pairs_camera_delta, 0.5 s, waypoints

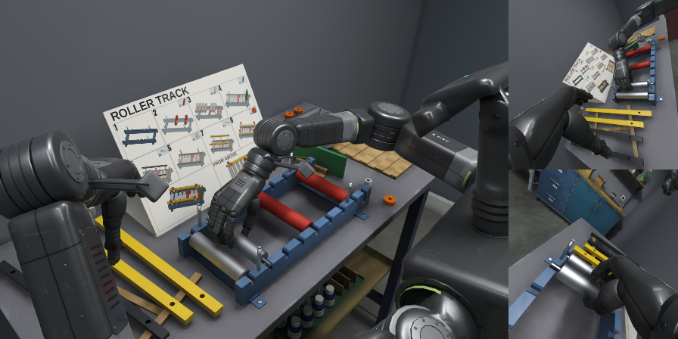R -37 140 899, -10 87 48, -68 30 -67, 29, tips 16 25 124, 21 68 126, 4 68 125, -13 67 122, -28 65 110. L -181 73 612, -1 72 70, -8 70 -71, 96, tips 15 12 123, 21 -106 124, 4 -106 125, -13 -107 122, -28 -104 102. Base. Camera 693, 2 -83 -56

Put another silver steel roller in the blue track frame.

R: position x=+0 y=+10 z=+7 rotation rx=-0.5 ry=-0.3 rz=-0.2 grip=-2 thumb thumb_x=+0 thumb_y=-1 thumb_z=+0 index index_x=+0 index_y=+1 index_z=+0 middle middle_x=+0 middle_y=+1 middle_z=+0 ring ring_x=+0 ring_y=+1 ring_z=+0 little little_x=+0 little_y=+1 little_z=+0 | L: position x=+0 y=+0 z=+0 rotation rx=+0.0 ry=+0.0 rz=+0.1 | base forward=+0 left=+0 turn_left=+0.0
